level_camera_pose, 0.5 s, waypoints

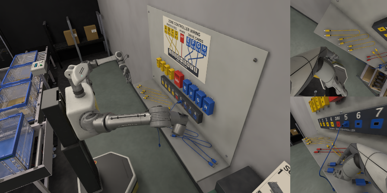R 79 1032 980, -55 72 42, 61 0 79, 11, tips 15 32 134, 17 70 135, 7 47 80, -11 43 71. L -250 866 1448, 11 38 -92, -24 -89 -40, 104, tips 9 10 133, 25 -112 135, 6 -113 135, -11 -113 131. Base. Camera 1856, -6 60 80, 100 10 0
R520758495445572542561500579011t500500500i500500500m500500500r500500500 L438716612511538408476411460104t500500500i500500500m500500500r500500500 B500500500

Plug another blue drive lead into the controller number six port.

R515763499445572542561500579011m500500499 L438717612
